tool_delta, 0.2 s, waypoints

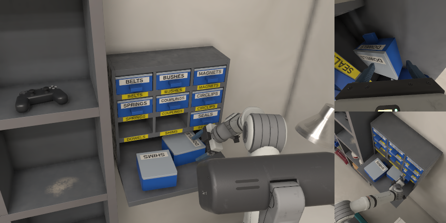R 151 793 1034, -56 77 31, 13 46 -88, 90. Base. Camera 868, 2 51 86, 100 -3 0

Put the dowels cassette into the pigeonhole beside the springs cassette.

R492493522503501500500 B501500500
